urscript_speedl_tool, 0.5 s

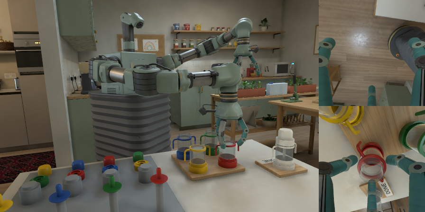R 239 269 736, 0 100 0, 64 0 77, 63, tips 0 -39 146, 34 20 146, -34 20 146. L 444 37 1144, 0 100 0, -60 0 -80, 142, tips 0 82 147, 71 -41 147, -71 -41 147. Base. Camera 373, -1 17 99, 100 4 0

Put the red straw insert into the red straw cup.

speedl(in_tool([0.007, -0.067, -0.090, 0.00, 0.00, 0.12]), a=5) # right
rq_move(141) # right
set_thumb([0.000, 0.000, 0.000]) # right
set_index([0.000, 0.000, 0.000]) # right
set_middle([0.000, 0.000, 0.000]) # right
speedl(in_tool([0.000, 0.000, 0.000, 0.00, 0.00, 0.00]), a=5) # left
rq_move(0) # left
set_thumb([0.000, 0.000, 0.000]) # left
set_index([0.000, 0.000, 0.000]) # left
set_middle([0.000, 0.000, 0.000]) # left
set_base([0.000, 0.000, 0.000])
